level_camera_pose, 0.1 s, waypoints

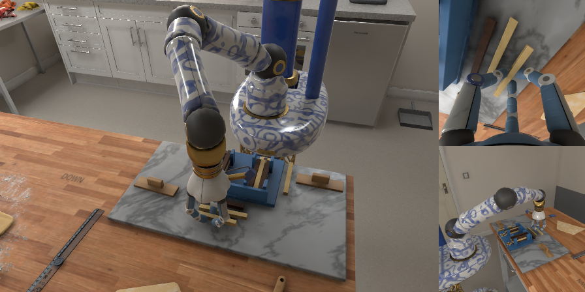R -35 584 466, 0 100 0, -31 0 -95, 16, tips 0 -16 147, 14 8 146, -13 8 146. Base. Camera 625, -2 63 78, 100 3 0
R491646366500600500469500405016t500500500i500500500m500500500 B500500500

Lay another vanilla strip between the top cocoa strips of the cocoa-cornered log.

R492638370500600500489500401001t500503499i499498499m501498499
